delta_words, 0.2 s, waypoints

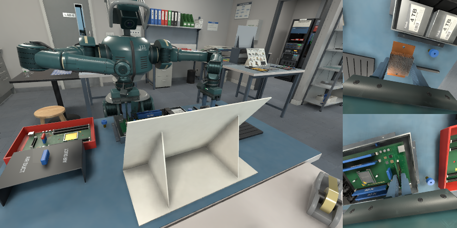R -185 339 656, 0 100 0, -90 0 -43, 9. L 206 341 777, -1 100 0, -43 0 90, 56. Base. Camera 419, 2 44 90, 100 -5 0

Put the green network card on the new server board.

R down 1 tipaway 0 close 3 L up 1 tipaway 0 close 8 B500500500
